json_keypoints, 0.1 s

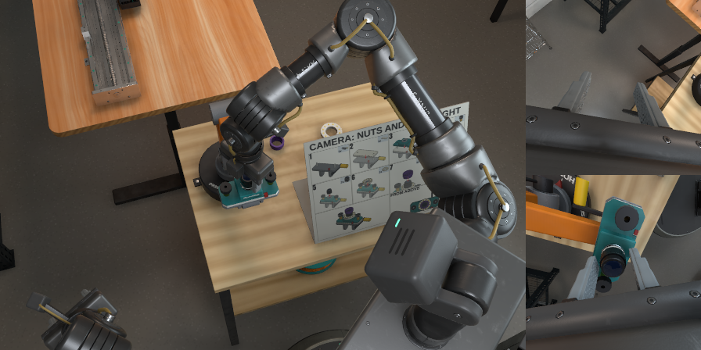R 494 -144 265, 0 0 -100, -100 10 0, 43. L 547 292 357, 64 -7 -77, -10 -99 0, 60. Base. Camera 125 286 1308, 29 -39 -87, -79 -61 0
{"right": {"points": [494.0, -143.5, 385.2, 525.9, -146.6, 265.3, 462.7, -140.5, 265.2]}, "left": {"points": [470.6, 300.3, 449.2, 543.0, 252.7, 357.2, 551.2, 332.0, 357.1]}, "base": [0.0, 0.0, 0.000]}

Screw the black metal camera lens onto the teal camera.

{"right": {"points": [494.2, -143.7, 384.9, 523.0, -129.8, 265.0, 465.9, -157.5, 264.9]}, "left": {"points": [470.8, 300.3, 449.0, 543.2, 252.7, 357.0, 551.5, 332.0, 356.9]}}
